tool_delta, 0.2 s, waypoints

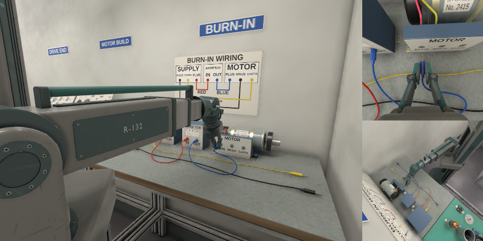R 161 272 816, 28 83 49, 87 0 -50, 11. Base. Camera 337, 0 19 98, 100 0 0

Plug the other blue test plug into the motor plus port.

R506498504500500500489 B500500500
